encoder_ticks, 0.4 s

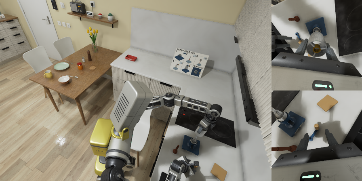R joints 52 27 -58 109 -148 73 41, 529 -25 86, 65 35 -67, 44 -90 -4, 55. L joints 106 17 -89 45 -83 105 161, 581 170 240, 0 0 -100, 74 67 0, 57. Torso joints 439. Base. Camera 143 -414 1058, -6 74 -68, 99 13 6
2644,2357,1386,3294,359,2876,2519,55,3254,2236,1036,2556,1103,3244,3884,57,439,0,0,2048

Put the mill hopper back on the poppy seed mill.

2643,2357,1385,3292,358,2874,2519,55,3245,2243,1035,2570,1102,3233,3892,47,439,0,0,2048
